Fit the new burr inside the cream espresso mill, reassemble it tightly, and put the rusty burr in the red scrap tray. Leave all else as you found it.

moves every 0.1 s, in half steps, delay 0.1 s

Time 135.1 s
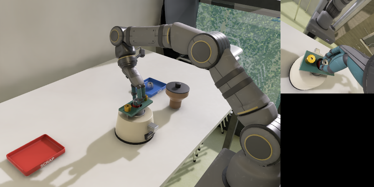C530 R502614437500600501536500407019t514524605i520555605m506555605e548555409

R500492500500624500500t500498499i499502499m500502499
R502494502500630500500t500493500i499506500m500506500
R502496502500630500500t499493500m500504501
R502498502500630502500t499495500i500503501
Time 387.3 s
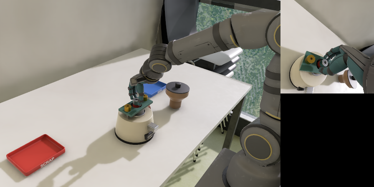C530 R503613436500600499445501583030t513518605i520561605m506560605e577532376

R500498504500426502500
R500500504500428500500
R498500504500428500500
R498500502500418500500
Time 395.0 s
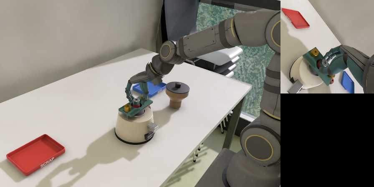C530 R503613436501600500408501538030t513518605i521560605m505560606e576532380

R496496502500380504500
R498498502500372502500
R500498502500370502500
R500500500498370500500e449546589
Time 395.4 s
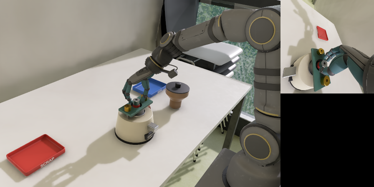C530 R502613437500600500406501467030t513518605i521560605m505560606e568536392

R500500500498370500500
R502500500498370500500
R502502500500370500500
R500502500500370500500
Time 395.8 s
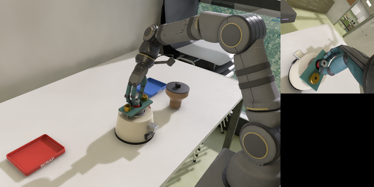C530 R502613437500600500450500414030t513518605i521560605m505560606e561544404

R500504500500370500500
R500504502498378500500t500504500i499496500m500496500
R500504500498408500500t500506500i499495500m500494500
R500502500500442500500i500495500
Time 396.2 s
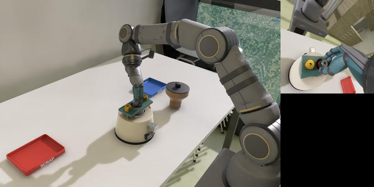C530 R502614437500600500534500406027t513519605i520559605m505559606e549556411

R500502500500472500500t500505500i500495500m500494500
Rt500504500i500495500m500494500
R500500500t500499500i500495500m500494500
Rt500505498i500497499m500497498
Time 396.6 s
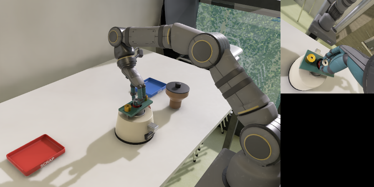C530 R502614436500600500551500414018t513523605i520554606m505553606e547557410

Rt501512496i499495498m500495497
R500500502502510500500t502520494i498492497m499493496
R500500502502550500500t502519494m499492496
R502498500500592500500t502519494i499491497m499491496
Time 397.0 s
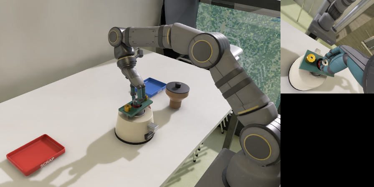C530 R502614436500600501543500410015t513525604i520554605m505552605e548556410

R502498500500620500500i499490497
R502498500498628500500
R502498500500632500500
R502500500500632500500
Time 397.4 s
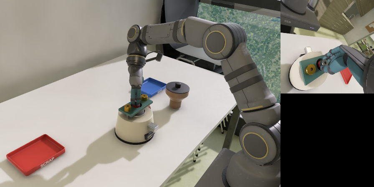C530 R502614437500600500470500405015t512524604i521553605m504551605e558547407

R500498500500632500500
R500498500500632502500
R502500500500632502500
R502500500500632500500
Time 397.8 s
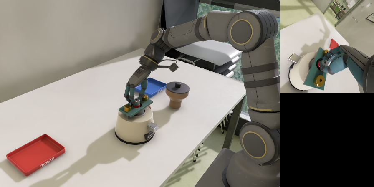C530 R502614437500600500410500456014t511524604i521552605m504551605e568537394

R502500498500632500500
R502500498500626500500
R502500498500608500500
R500500498500586500500
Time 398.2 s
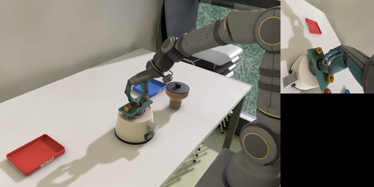C530 R502614437501600500403501523014t511525604i521553605m504552605e574533383

R500500498500572500500
R500500498502568500500t505518494
R500500498502566500500
R498500498502566500500
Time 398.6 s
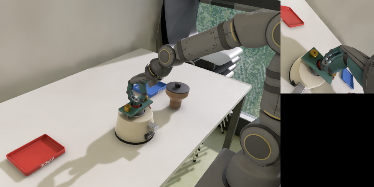C530 R503614437500600499427500568014t512525604i521553605m504552605e577532376

R498500498500566500500i497489496
R498500500500576498500
R498500500500596498500
R498500500502616498500
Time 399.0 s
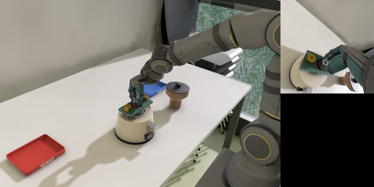C530 R503614436500600499458501591014t512525604i520554605m504552605e576532377

R498500500504628500500
R498500500504630498500
R498500500502632498500
R498500502500632498500
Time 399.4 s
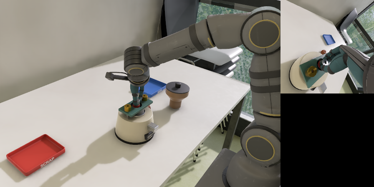C530 R502614436499600500542500591015t512525604i519554605m504552605e562536387

R500500502500632498500
R500500502500630498500
R500500500500632498500
R500500500500620498500
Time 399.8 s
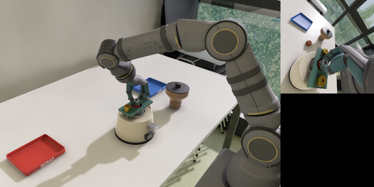C530 R502614436499600500595501533014t513525604i519554605m504552605e548546396

R500500502500594498500
R500498502500558498500t502511497i499493498m501495498
R500496502500522500500t500502500i500499500m500499500
R500494502500484500500t500499500i500501500m500501500
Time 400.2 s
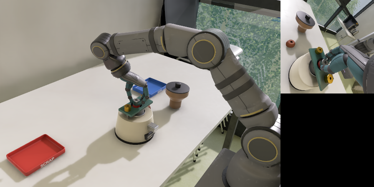C530 R502614436500600500599500490016t512524604i520554605m505552605e543552400

R502494502500436500500t500499500i500501500m499501500
R502494500500398500500t500498500i500502500m500502500
R500494500500376500500t500498500i500502500m500502500
R500494500500370500500t500494500i500506500m500507500
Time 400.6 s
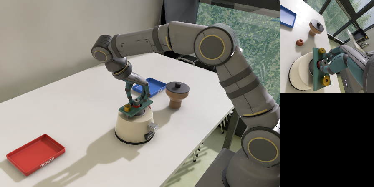C530 R502613436500600500592500539021t512522605i520556606m504555606e549545394

R500496500500368500500i500504500m501507500
R502498500500370500500t500497500m501505500
R502498500500370500500
R500500500500370500500
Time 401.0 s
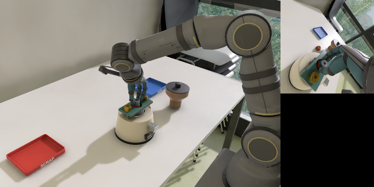C530 R502613437500600500544500590030t512518605i520560606m505561606e559538387

R500500500500370500500
R500500500500376500500
R500498500500394500500
R500498502500412502500
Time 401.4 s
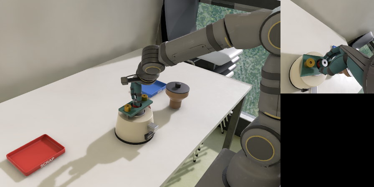C530 R503613436501600500461501592030t512518605i520560606m505561606e576532377

R500498504500422502500
R500500504500428502500
R500500504500430500500
R500500502500430500500
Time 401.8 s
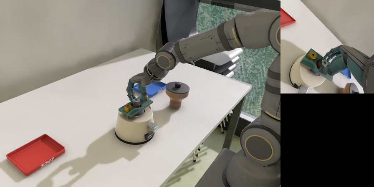C530 R503613436500600499428500569030t512518605i520560606m505561606e578532376

R498498502500428500500
R498498500500414500500
R496498502500400502500
R496498502500384502500
